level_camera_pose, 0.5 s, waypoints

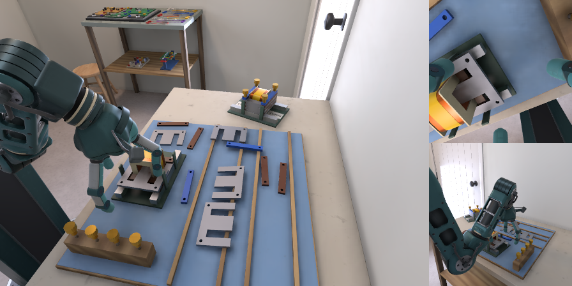R -184 357 328, 1 100 3, -95 2 -30, 107, tips 0 -62 153, 53 31 153, -53 31 153. Base. Camera 455, -2 64 77, 100 3 0
R454589332501600503405502470107t500500500i500500500m500500500 B500500500

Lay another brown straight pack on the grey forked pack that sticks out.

R454582332501600503405502470107m500501500
